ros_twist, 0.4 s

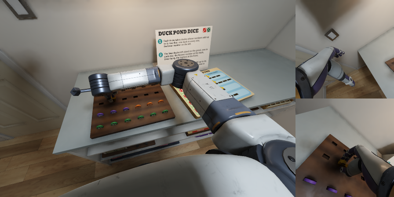R 520 93 845, 0 0 -100, 100 0 0, 20, tips 15 29 125, 24 64 126, 6 65 126, -10 40 66, -22 39 60. L 607 381 1218, 0 0 -100, -100 0 0, 96, tips 15 12 123, 21 -106 124, 4 -106 125, -13 -107 122, -28 -104 102. Base. Head -15 51. Camera 124 -19 1286, 61 -16 -78, -25 -97 0

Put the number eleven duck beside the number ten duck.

right_twist: {linear: {x: 0.000, y: -0.001, z: -0.007}, angular: {x: 0.00, y: 0.00, z: 0.00}}
right_gripper: {position: 0.000}
right_thumb: {thumb_x: 0.000, thumb_y: 0.015, thumb_z: 0.000}
right_index: {index_x: 0.000, index_y: -0.020, index_z: 0.000}
right_middle: {middle_x: 0.000, middle_y: -0.018, middle_z: 0.000}
right_ring: {ring_x: 0.000, ring_y: 0.000, ring_z: 0.000}
right_little: {little_x: 0.000, little_y: 0.000, little_z: 0.000}
left_twist: {linear: {x: 0.000, y: 0.000, z: 0.000}, angular: {x: 0.00, y: 0.00, z: 0.00}}
left_gripper: {position: 0.096}
left_thumb: {thumb_x: 0.000, thumb_y: 0.000, thumb_z: 0.000}
left_index: {index_x: 0.000, index_y: 0.000, index_z: 0.000}
left_middle: {middle_x: 0.000, middle_y: 0.000, middle_z: 0.000}
left_ring: {ring_x: 0.000, ring_y: 0.000, ring_z: 0.000}
left_little: {little_x: 0.000, little_y: 0.000, little_z: 0.000}
cmd_vel: {linear: {x: 0.000, y: 0.000}, angular: {z: 0.000}}
head: {pan: 0.00, tilt: 0.00}
